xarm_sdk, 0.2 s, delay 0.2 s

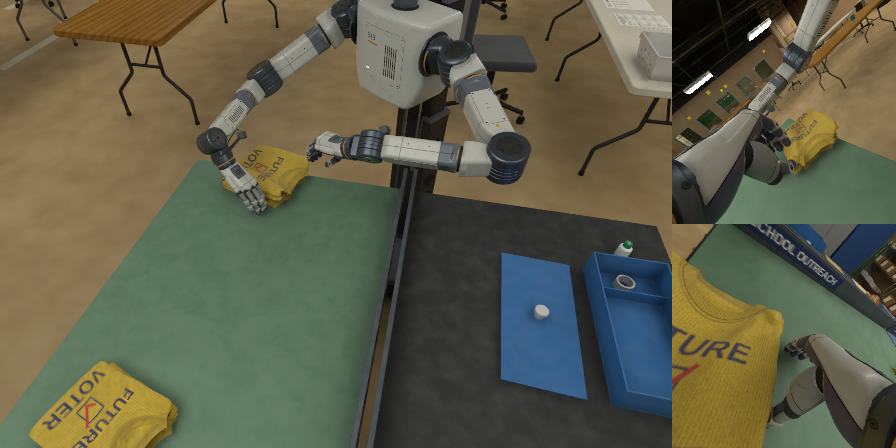R 606 -93 818, -2 0 -100, -20 98 0, 96, tips 15 -12 123, 21 106 124, 4 106 125, -13 107 122, -28 103 103. L 432 75 991, 7 -42 -91, -15 89 -43, 21, tips 15 -29 124, 21 -65 125, 4 -65 125, -13 -65 122, -28 -67 109. Camera 1078 882 1769, -46 -53 -71, -76 66 0
right.set_servo_cartesian([605.9, -92.8, 817.6, 179.9, -1.0, -168.3])
right.set_gripper_position(850)
right.move_thumb(14.8, -12.0, 122.8)
right.move_index(21.2, 105.7, 123.8)
right.move_middle(4.1, 105.9, 125.0)
right.move_ring(-12.7, 107.0, 121.5)
right.move_little(-27.7, 103.4, 102.7)
left.set_servo_cartesian([432.1, 75.2, 991.0, -154.8, -0.2, -170.3])
left.set_gripper_position(186)
left.move_thumb(15.0, -28.7, 124.4)
left.move_index(21.2, -64.7, 125.2)
left.move_middle(3.8, -64.8, 125.4)
left.move_ring(-12.6, -65.3, 121.6)
left.move_little(-27.8, -67.0, 109.2)

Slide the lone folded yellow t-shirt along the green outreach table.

right.set_servo_cartesian([590.6, -98.8, 817.6, 180.0, -0.9, -167.5])
right.move_thumb(15.4, -11.8, 123.0)
right.move_index(21.3, 105.5, 123.9)
right.move_middle(4.2, 106.1, 125.0)
right.move_ring(-12.6, 106.7, 121.2)
right.move_little(-27.5, 104.0, 102.6)
left.set_servo_cartesian([432.0, 75.2, 991.1, -154.9, -0.2, -170.3])
left.set_gripper_position(187)
left.move_thumb(14.9, -28.8, 124.4)
left.move_index(21.2, -65.1, 125.2)
left.move_middle(3.8, -65.3, 125.5)
left.move_ring(-12.2, -65.6, 121.6)
left.move_little(-27.7, -67.1, 109.1)
